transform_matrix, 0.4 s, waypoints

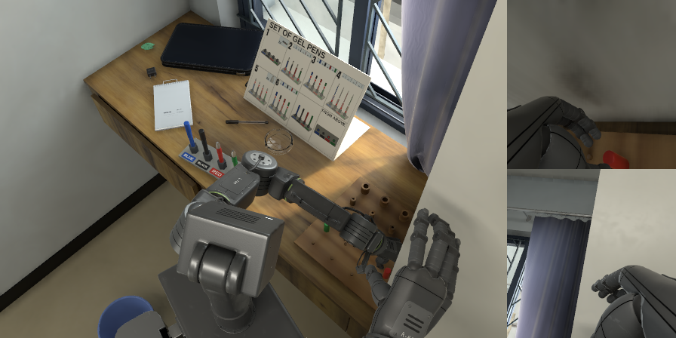R 237 -122 1640, 53 74 -42, 65 -3 76, 81, tips 13 -10 103, 18 89 104, 3 90 105, -11 90 102, -24 88 86. L 484 43 955, 0 0 -100, -85 53 0, 27, tips 12 -19 105, 20 -59 106, 5 -59 106, -8 -34 55, -18 -33 50. Base. Camera 5 -276 2165, 22 53 -82, 87 -49 -8
right matrix: -0.550 0.647 0.528 0.237 0.675 -0.028 0.737 -0.122 0.491 0.762 -0.421 1.640; gripper: 0.081; thumb: 0.013 -0.010 0.103; index: 0.018 0.089 0.104; middle: 0.003 0.090 0.105; ring: -0.011 0.090 0.102; little: -0.024 0.088 0.086
left matrix: -0.530 -0.848 0.003 0.484 -0.848 0.530 0.001 0.043 -0.002 -0.002 -1.000 0.955; gripper: 0.027; thumb: 0.012 -0.019 0.105; index: 0.020 -0.059 0.106; middle: 0.005 -0.059 0.106; ring: -0.008 -0.034 0.055; little: -0.018 -0.033 0.050
base: 0.000 0.000 0.000

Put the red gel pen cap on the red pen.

left matrix: -0.530 -0.848 0.003 0.483 -0.848 0.530 0.001 0.044 -0.002 -0.002 -1.000 0.923; little: -0.018 -0.033 0.049
